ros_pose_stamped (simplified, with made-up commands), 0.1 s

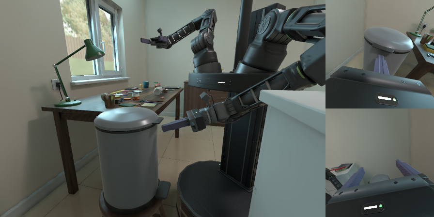R 321 -361 1172, 80 59 -7, 59 -81 -1, 110. L 466 52 773, 80 -51 -31, -54 -84 0, 0. Camera 741 513 987, -48 -84 -25, -87 50 0
right_pose: {position: {x: 0.3205, y: -0.3608, z: 1.1719}, orientation: {x: -0.696, y: -0.224, z: -0.647, w: 0.217}}
right_gripper: {position: 0.1100}
left_pose: {position: {x: 0.4663, y: 0.0523, z: 0.7731}, orientation: {x: 0.777, y: -0.227, z: 0.564, w: 0.165}}
left_gripper: {position: 0.0000}

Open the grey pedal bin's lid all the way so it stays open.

right_pose: {position: {x: 0.3203, y: -0.3607, z: 1.1720}, orientation: {x: -0.696, y: -0.224, z: -0.647, w: 0.217}}
left_pose: {position: {x: 0.4720, y: 0.0474, z: 0.7927}, orientation: {x: 0.777, y: -0.227, z: 0.564, w: 0.164}}
left_gripper: {position: 0.0003}
